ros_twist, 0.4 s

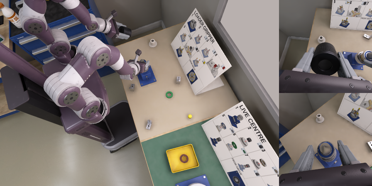R 404 -11 187, 53 48 -70, 68 -74 0, 62. L 404 169 274, 66 -4 -75, -22 -96 -14, 58. Base. Camera 242 -560 1085, 6 39 -92, 87 -48 -15

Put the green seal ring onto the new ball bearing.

right_twist: {linear: {x: -0.021, y: -0.144, z: 0.040}, angular: {x: -0.03, y: 0.03, z: -0.35}}
right_gripper: {position: 0.065}
left_twist: {linear: {x: -0.003, y: -0.001, z: 0.001}, angular: {x: 0.00, y: 0.00, z: 0.00}}
left_gripper: {position: 0.048}
cmd_vel: {linear: {x: 0.000, y: 0.000}, angular: {z: 0.000}}
